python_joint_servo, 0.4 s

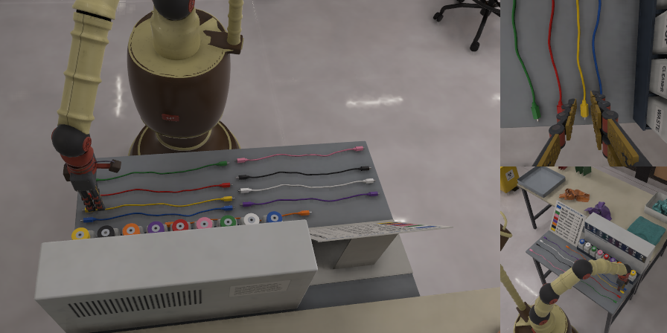R joints 11 25 28 83 0 44 65, 640 -112 774, 0 0 -100, 97 24 0, 24. Torso joints 89. Base. Camera 1243 291 1904, -57 1 -82, -10 99 8
arm.servo_j([0.186, 0.439, 0.486, 1.450, 0.008, 0.760, 1.139])
arm.gripper.move(0.024)
torso.move(0.089)
base.move(0.000, 0.000, 0.000)

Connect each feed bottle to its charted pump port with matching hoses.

arm.servo_j([0.170, 0.467, 0.512, 1.452, 0.017, 0.705, 1.147])
arm.gripper.move(0.022)
